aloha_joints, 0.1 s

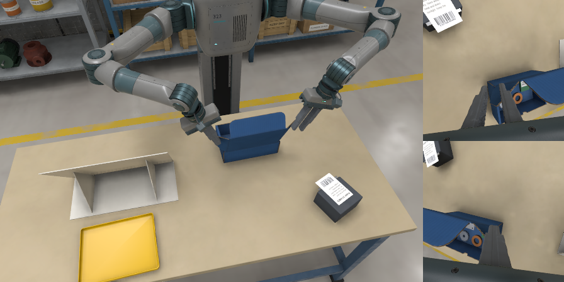R joints 96 45 -94 101 -73 71 -127, 616 -167 202, 0 38 -93, 1 -93 -38, 0. L joints 97 44 -96 102 107 -69 55, 614 152 198, 1 -37 -93, 0 -93 37, 25. Torso joints 697. Base. Camera 1302 -292 1068, -62 9 -78, 20 98 -4
[1.699, 0.769, -1.681, 1.778, 1.861, -1.206, 0.965, 0.20, 1.675, 0.794, -1.636, 1.759, -1.270, 1.247, -2.223, 0.00, 0.697, 0.000, 0.000, 0.000]

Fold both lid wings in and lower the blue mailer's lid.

[1.701, 0.728, -1.676, 1.805, 1.845, -1.191, 1.036, 0.20, 1.677, 0.756, -1.632, 1.791, -1.286, 1.232, -2.152, 0.00, 0.697, 0.000, 0.000, 0.000]
